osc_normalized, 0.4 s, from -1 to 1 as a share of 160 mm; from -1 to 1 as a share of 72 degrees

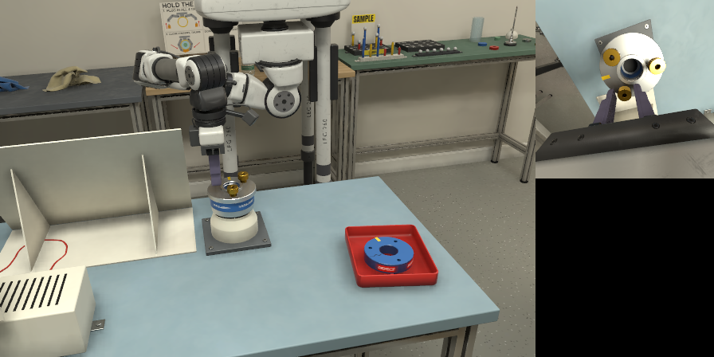R 633 -189 141, -1 0 -100, 100 2 -1, 31. Base. Camera 1556 -156 588, -89 8 -45, 10 99 -4

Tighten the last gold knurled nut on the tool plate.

[0.001, 0.000, -0.001, 0.006, 0.001, 0.648, 0.43, 0.000, 0.000, 0.000]
